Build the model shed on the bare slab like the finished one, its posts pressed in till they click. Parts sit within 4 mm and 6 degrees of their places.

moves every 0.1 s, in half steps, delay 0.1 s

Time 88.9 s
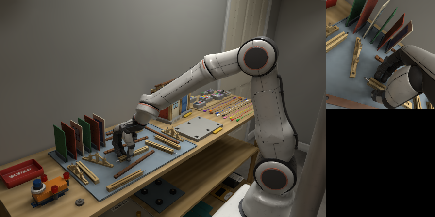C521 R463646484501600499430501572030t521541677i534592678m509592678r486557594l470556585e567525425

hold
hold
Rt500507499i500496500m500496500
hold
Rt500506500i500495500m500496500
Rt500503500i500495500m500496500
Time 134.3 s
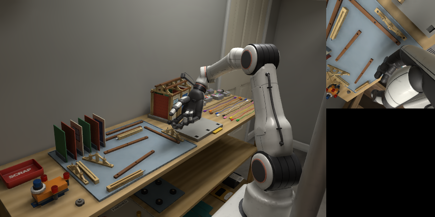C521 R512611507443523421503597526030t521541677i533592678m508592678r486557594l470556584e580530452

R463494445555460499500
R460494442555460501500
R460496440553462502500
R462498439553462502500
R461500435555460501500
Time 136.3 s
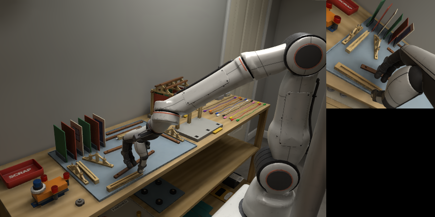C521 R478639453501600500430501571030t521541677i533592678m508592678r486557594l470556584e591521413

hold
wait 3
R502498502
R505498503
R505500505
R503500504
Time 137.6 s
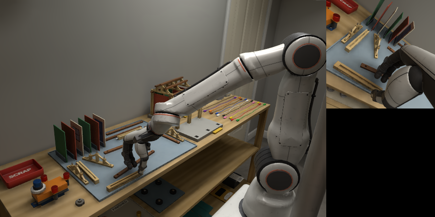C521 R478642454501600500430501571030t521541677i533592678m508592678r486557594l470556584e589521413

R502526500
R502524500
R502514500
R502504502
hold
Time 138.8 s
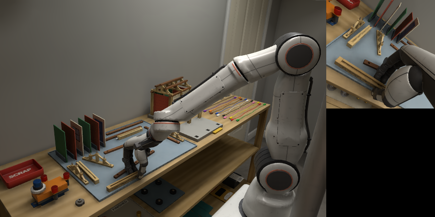C521 R478646454501600500430501571018t522546677i533585678m509586678r486557594l470556584e586521414

Rt500504500i500495500m500495500
Rt500501500i500499500m500499500
Rt501511497i499495498m500496498r500500498l500500499
Rt502521493i498491496m499491495r500500496l500500496
Rt502528490i498487495m499488494r500500496l501501496
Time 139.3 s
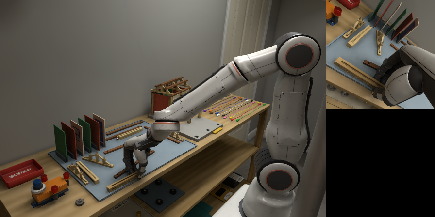C521 R478646454501600500430501571013t522549676i533583678m509583678r486557591l470556582e586521414

Rr500500496l501501496
Ri498487495m499488494r500500496l501501496
Rr500500496
Rr500501496l500501497
Rm499488495r500501496l500501497
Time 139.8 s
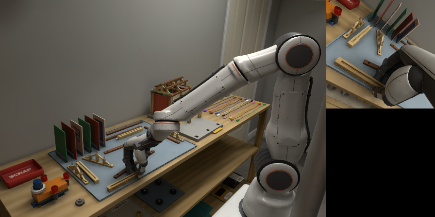C521 R478646454501600500430501571012t521549676i534582678m509582677r486557585l470558576e586521414

hold
R500496500r499501496l500501497
R500490500
R502480500
R505466503r500502499l500501499
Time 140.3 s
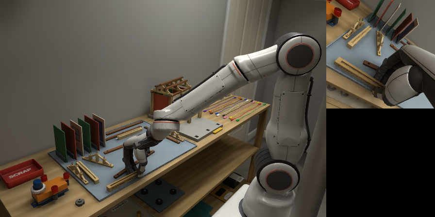C521 R478643454501600500430501571012t521549676i534582678m509583678r486558581l469559573e588521414

R505452507498502500500
R508448515492506499500
R516450522482514499500t503526490r499502499
R524454533471522499500
R531458542463528498500
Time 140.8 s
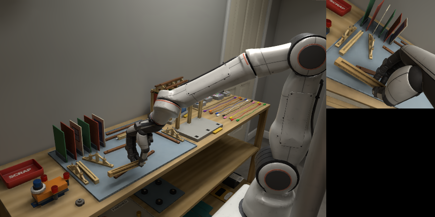C521 R481632458500599487438510578012t521549676i534582678m509583678r485561580l469560572e595521412

R534464549457532497500
R537466553451534498500
R539472554447536496500
R541476552445538497500
R541482550447540496500
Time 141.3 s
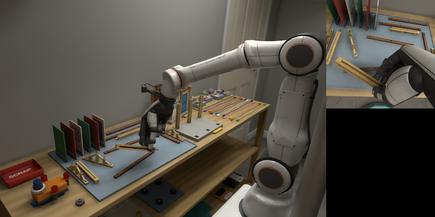C521 R492621470486580442467552579012t521549676i534583678m509583678r485561579l469560572e589521415

R541486550447540496500
R540490548444538495500
R540492546444540495500
R541494542445540497500
R541494540445538497500
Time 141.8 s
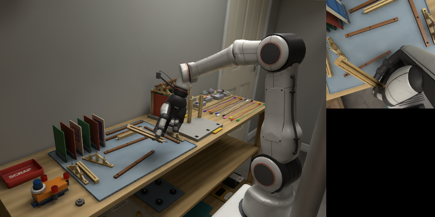C521 R500617480462547420491584554012t521549676i534583678m509583678r485561579l469560572e582522429

R541498538444538495500
R540500534444538495500
R540498532445538497500
R540498532445538497500
R539500530445538497500
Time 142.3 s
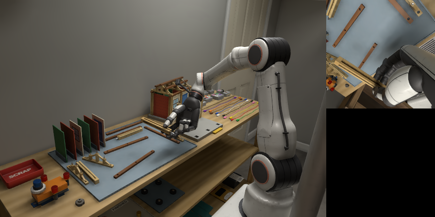C521 R509613490433507426504600505012t521549676i534583678m509583678r485561579l469560572e582527445

R539500528445538499500
R539498526447536498500
R539496526447536498500
R537496526445538499500
R536496525445538499500
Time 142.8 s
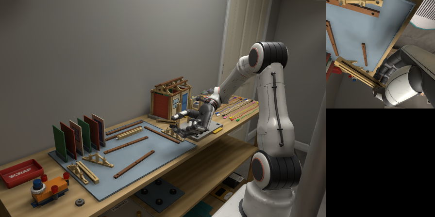C521 R520611501409475466495586450012t521549676i534583678m509583678r485561579l469560572e587531454

R534494525447538498500
R537492526447538498500
R537492526445538499500
R537492528445538499500
R535490531447538498500
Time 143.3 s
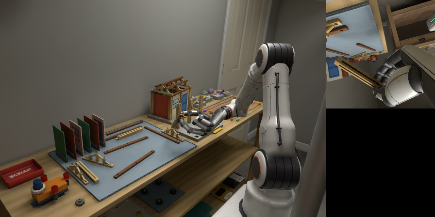C521 R528609511405470511474555421012t521549676i534583678m509583678r485561579l469560572e594531455

R538490532447540498500
R540490536447540498500
R541488540447540498500
R542488544449536498500
R542492546455532499500
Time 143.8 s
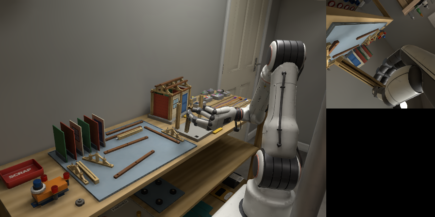C521 R542607525419491558441510420012t521549676i534583678m509583678r485561579l469560572e598527447

R544500550465526500500
R547506551482514499500
R540514546492506499500
R525522530
R510520513
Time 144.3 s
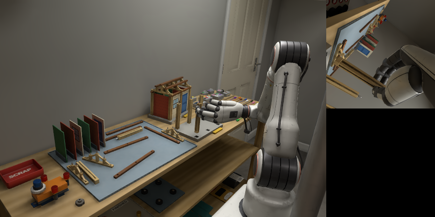C521 R552610536425500566434499425012t521549676i534583678m509583678r485561579l469560572e602530451

R502512502502502500500t503525491i497486495m499487494
R498504498
hold
R500500498
hold
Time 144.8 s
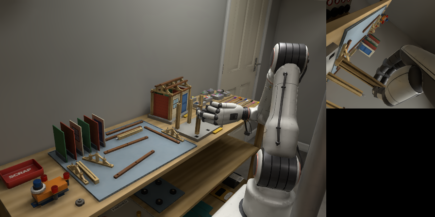C521 R552612537425499567433500425012t521549676i533583678m508583678r485561579l469560572e603530452

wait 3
R497498496
hold
R497500496
hold
hold
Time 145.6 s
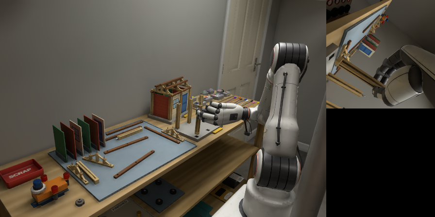C521 R552612536425499567433500425012t521549676i533583678m508583678r485561579l469560572e602530452

R500504498
R500508500502498498500
R500510500
R500508500500498500500
R500506498500498500500
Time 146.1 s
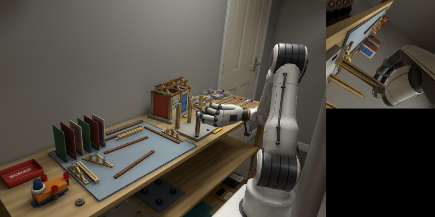C521 R552614537425499566434501425012t521549676i533583678m508583678r485561579l469560572e603531454

R500504500
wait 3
R500500498
hold
R500502498
R500506498
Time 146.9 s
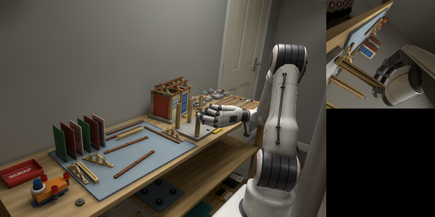C521 R552615537424500565435501424012t521549676i533583678m508583678r485561579l469560572e603532455

R500510498
R500510498
R500510498
R500510498
R500510500
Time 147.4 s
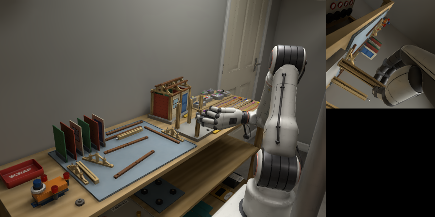C521 R552619537424499565435501424012t521549676i533583678m508583678r485561579l469560572e604533457

hold
R500498498
hold
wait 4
Rt501517495i499491497m500491496
Rt500504499i500498499m500498499
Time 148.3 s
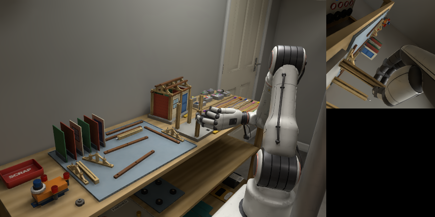C521 R552619537424499565435501424012t521549676i533583678m509583678r485561579l469560572e604533457

Rt500499500i500501500m500501500
Rt500499500i500502500m500502500
Rt500499500i500502500m500502500
Rt500498500i500502500m500502500
Rt500495500i500505500m500506500r500499502l500499502
Ri500505500r501495505l501497507
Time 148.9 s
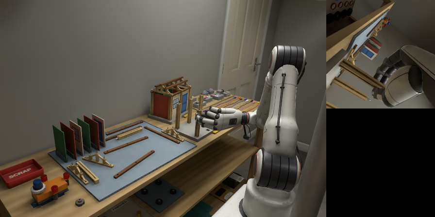C521 R552619537424500565435501424021t521545676i533587678m509587678r485561580l468560573e604533457

Rr500497508l501498505
Rr500499505l501498507
Rr500500503l500500504
R502498498r500500503
R505494493r500500503l501500502
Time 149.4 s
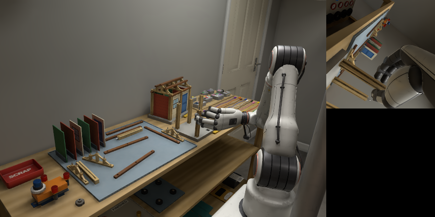C521 R552619537424500565435501424028t521542676i533591678m509591678r486557588l469557581e604533457

R512488488r500500503
R517484477502498500500r500500503l501499502
R522480458504496497500r500500503
R519480440511492492500l500499501
R507484428522484484500
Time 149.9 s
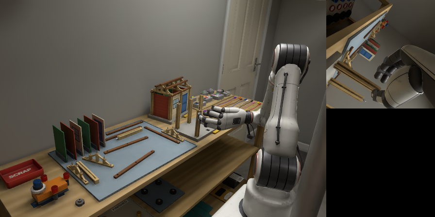C521 R556615528423499563437506423028t521542676i533591678m509591678r486557593l469556584e604529449

R492492426533474478500r500500501
R478498429541466475500
R469500434545462475500
R460502444546460474500
R452504455549458476500
